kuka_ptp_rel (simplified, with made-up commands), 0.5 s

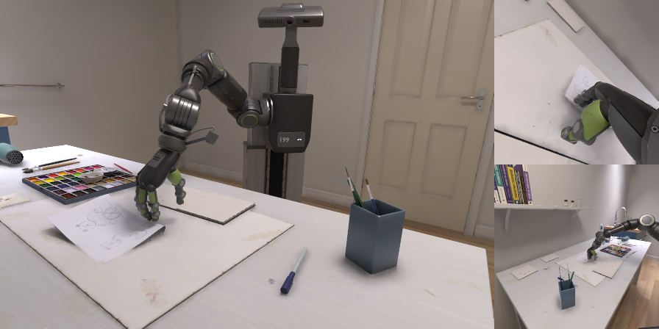R joints 145 39 -1 76 -55 -50 54, 527 -425 46, -16 18 -97, 57 -78 -24, 57, tips 16 13 113, 24 84 113, 6 88 114, -11 88 111, -28 87 96. Torso joints 609. Camera 1197 -370 317, -95 18 -25, 18 98 2

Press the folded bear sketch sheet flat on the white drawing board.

PTP_REL {A1 -2.02, A2 0.18, A3 -0.57, A4 0.51, A5 -0.31, A6 2.67, A7 0.89}
GRIP(57.4)
